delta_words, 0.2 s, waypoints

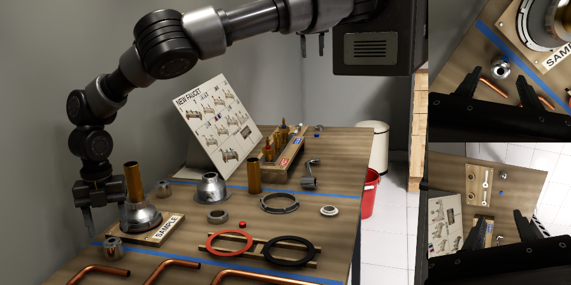R 341 236 1564, 0 100 0, 100 0 -2, 50. L -295 479 848, 0 100 -1, 99 0 12, 64. Base. Camera 553, -3 33 94, 99 10 0

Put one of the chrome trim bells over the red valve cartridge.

R right 0 tipaway 0 L right 2 down 25 near 1 tipaway 0 B500500500
